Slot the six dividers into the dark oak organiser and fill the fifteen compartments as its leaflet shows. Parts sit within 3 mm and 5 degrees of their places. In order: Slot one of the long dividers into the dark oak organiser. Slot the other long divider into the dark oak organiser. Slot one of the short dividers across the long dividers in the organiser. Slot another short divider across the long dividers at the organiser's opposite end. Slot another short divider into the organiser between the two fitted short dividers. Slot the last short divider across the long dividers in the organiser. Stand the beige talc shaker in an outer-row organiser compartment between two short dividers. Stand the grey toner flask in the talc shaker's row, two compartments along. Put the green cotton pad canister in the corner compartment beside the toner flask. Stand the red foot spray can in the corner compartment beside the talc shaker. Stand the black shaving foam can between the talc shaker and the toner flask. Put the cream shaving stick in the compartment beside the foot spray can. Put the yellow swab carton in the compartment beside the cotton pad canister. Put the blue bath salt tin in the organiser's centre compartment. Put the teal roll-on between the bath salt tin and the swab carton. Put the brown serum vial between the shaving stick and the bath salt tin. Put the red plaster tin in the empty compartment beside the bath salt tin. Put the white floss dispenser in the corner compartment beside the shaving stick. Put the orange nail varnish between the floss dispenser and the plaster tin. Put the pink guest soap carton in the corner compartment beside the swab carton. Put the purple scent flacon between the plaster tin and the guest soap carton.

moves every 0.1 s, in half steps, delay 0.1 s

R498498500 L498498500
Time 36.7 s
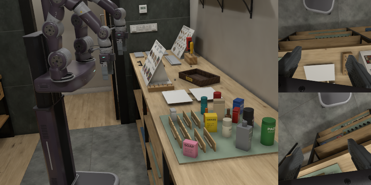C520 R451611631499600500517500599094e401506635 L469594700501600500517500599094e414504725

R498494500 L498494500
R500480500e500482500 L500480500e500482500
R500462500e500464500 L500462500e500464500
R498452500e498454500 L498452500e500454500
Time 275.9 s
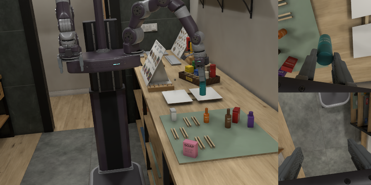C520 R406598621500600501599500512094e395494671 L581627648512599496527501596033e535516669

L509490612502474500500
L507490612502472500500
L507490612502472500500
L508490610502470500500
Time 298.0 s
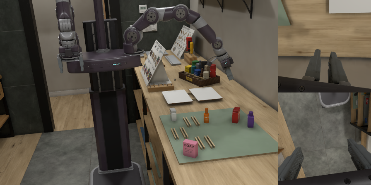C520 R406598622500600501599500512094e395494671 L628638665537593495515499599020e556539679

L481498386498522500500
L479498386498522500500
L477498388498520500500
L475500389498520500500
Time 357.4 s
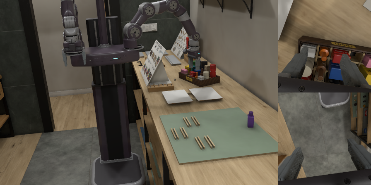C520 R404598656500600501599500511094e394493706 L590645757501600501457500590068e549532745

hold
hold
hold
B505500500
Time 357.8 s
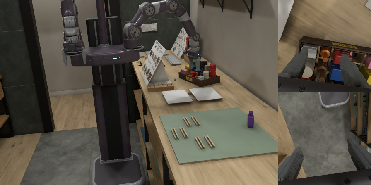C520 R404598657500600501599500511094e394493706 L590645757501600500457500590068e549532745

B515500500
B527500500
B537500500
B546499500
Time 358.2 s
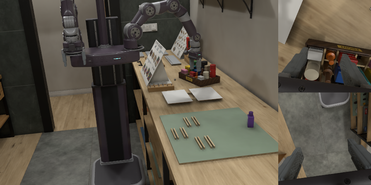C520 R405598647500600501599500511094e395493695 L591645748501600500457501590068e550532734

B553499499
B560499499
B564499499
B568499500
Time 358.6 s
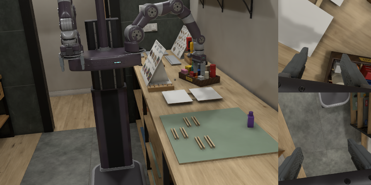C520 R407598622500600501599500510094e397493671 L593645722501600500457500590068e552532710

B568500500
B567500499
B564499499
B560499500
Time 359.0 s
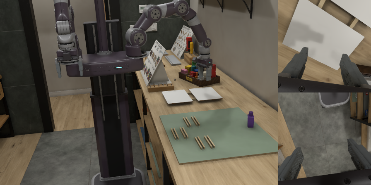C520 R410598593500600501599500510094e400493642 L596645693501600500457500590068e555532681

B553499500
B546500499
B536500499
B526500500
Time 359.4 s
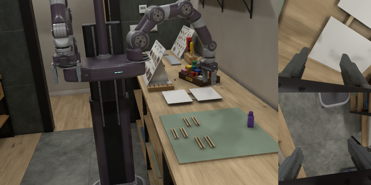C520 R412598573500600501599500510094e402493623 L598645672501600501457500590068e557532661

B515500500
hold
hold
hold
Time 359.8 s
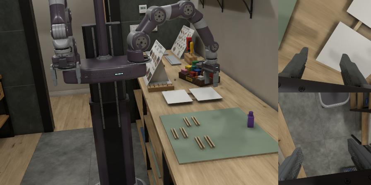C520 R412598570500600501599500510094e402493619 L598645669501600500457500590068e558532658

hold
hold
hold
hold
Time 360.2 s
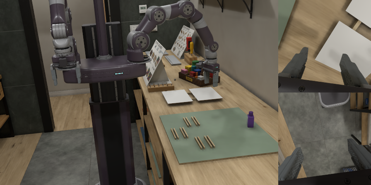C520 R412598570500600501599500510094e402493619 L598645669501600500457500590068e558532657

hold
L503480483500502500500
L511466461500506498500
L518468432502512498500
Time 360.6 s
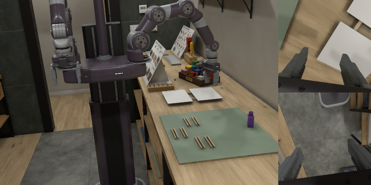C520 R412598570500600501599500510094e402493619 L600641666502600500459501591068e557529655

L524480410502516498500
L528490401502520498500
L530496401499522496500
L530498401499522496500
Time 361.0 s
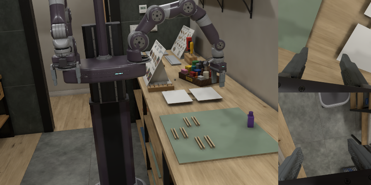C520 R412598570500600501599500510094e402493619 L606639646504600501472500596068e559529643

L530496401499524496500
L528496399499524496500
L528496399499524494500
L530498399499524494500
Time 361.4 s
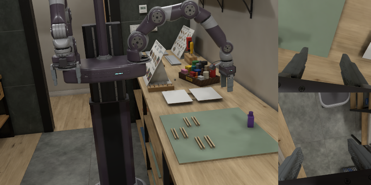C520 R412598570500600501599500510094e402493619 L612638625507600501489500599068e560531630

L530498399497526494500
L530498401497524496500
L530496401497524496500
L530496401499522494500
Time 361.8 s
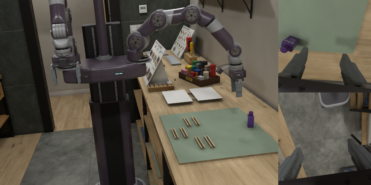C520 R412598570500600501599500510094e402493619 L619638603509600499507500600068e562537619

L528498401497520494500
L527506405497518496500
L525514418497516496500
L518522442497512496500
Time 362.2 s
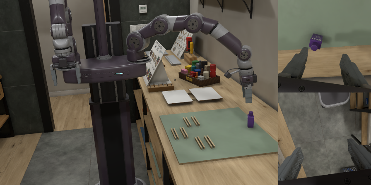C520 R412598570500600501599500510094e402493619 L625639583511599497520501598068e563548609

L510526466
L501516486
L500504498
hold
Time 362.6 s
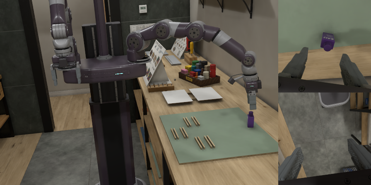C520 R412598570500600501599500510094e402493619 L627643578512599496522501597068e564554606

hold
L498498502500502500500
hold
L499504504
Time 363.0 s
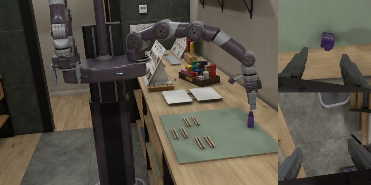C520 R412598570500600501599500510094e402493619 L627643579512599496523501597068e564554607

L498514509
L498526509502502500500
L498534509
L499536506
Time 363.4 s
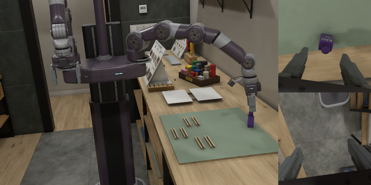C520 R412598570500600501599500510094e402493619 L627649580512599497524500597068e565558607

L498532502
L498524500
L498516500
L496510503
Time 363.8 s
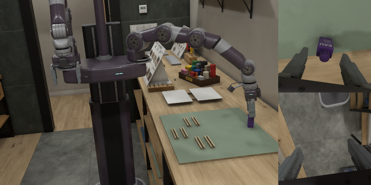C520 R412598570500600501599500510094e402493619 L627655580512599497524500597068e565563607

hold
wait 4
L498498502
L499498504
hold
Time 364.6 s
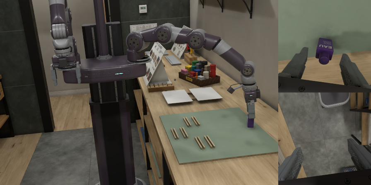C520 R412598570500600501599500510094e402493619 L627655580512599497524500597068e565564607

L496496503
hold
L498496500500500500460
L498498500500500500460
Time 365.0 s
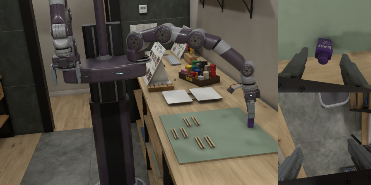C520 R412598570500600501599500510094e402493619 L627655581512599497524500597068e565563607

L498498500500500500460
L496498503500500500480
hold
hold
